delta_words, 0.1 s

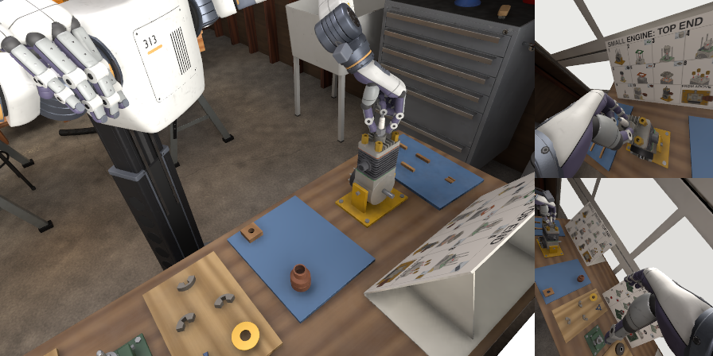R -240 173 364, 0 100 0, 91 0 -41, 96, tips 15 -12 123, 21 106 124, 4 106 125, -13 107 122, -28 104 102. L 200 438 624, -6 98 -19, -97 -1 25, 7, tips 16 -31 124, 16 -62 125, 6 -44 69, -10 -40 61, -21 -40 56. Base. Camera 668, -7 67 74, 99 10 0

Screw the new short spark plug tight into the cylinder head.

R down 1 near 1 L right 1 near 1 cw 23 close 7t499492498i501509498m500500497r500500498l500500499 B500500500
